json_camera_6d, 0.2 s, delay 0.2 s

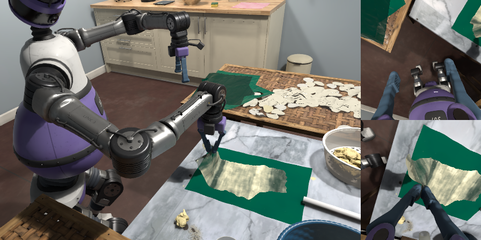R 108 97 946, 6 85 52, 95 11 -29, 2. L 5 -187 1132, 6 85 52, 26 49 -83, 100. Camera 687, -6 -85 -52
{"right": {"position": [0.108, 0.097, 0.946], "rotation": [0.304, -0.515, 0.801, 0.951, 0.109, -0.291], "gripper": 0.002}, "left": {"position": [0.005, -0.187, 1.132], "rotation": [0.963, -0.190, 0.189, 0.260, 0.493, -0.831], "gripper": 0.100}}

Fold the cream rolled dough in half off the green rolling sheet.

{"right": {"position": [0.184, 0.069, 0.899], "rotation": [0.305, -0.512, 0.803, 0.947, 0.071, -0.314], "gripper": 0.001}, "left": {"position": [0.005, -0.187, 1.132], "rotation": [0.964, -0.189, 0.189, 0.260, 0.493, -0.831], "gripper": 0.100}}
